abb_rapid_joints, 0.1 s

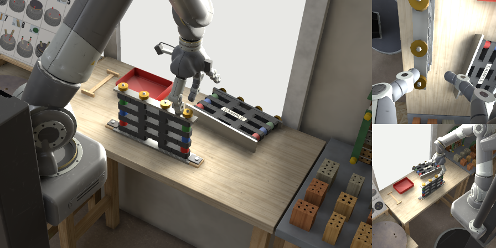R joints 35 26 33 117 -34 50 -6, 525 -54 1023, 0 0 -100, 100 7 0, 47, tips 0 -40 177, 30 125 157, 0 30 178, -30 125 157. Torso joints 847. Base. Camera -553 -716 1975, 66 40 -63, 56 -83 6
MoveAbsJ [34.6,26.5,33.0,116.9,-34.4,49.7,-5.6], vmax, fine, tool0;
g_MoveTo 46.6;
Set_thumb [0.0,-39.9,177.1];
Set_index [30.3,124.6,156.7];
Set_middle [0.0,30.1,177.8];
Set_ring [-30.3,124.6,157.1];
Set_torso [847.1];
Set_base [0.0,0.0,0.0];

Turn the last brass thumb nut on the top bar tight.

MoveAbsJ [33.9,30.6,32.8,110.2,-37.0,53.2,-6.7], vmax, fine, tool0;
g_MoveTo 37.9;
Set_thumb [0.0,-30.6,175.1];
Set_middle [0.0,29.5,177.9];
Set_base [0.1,0.0,0.0];
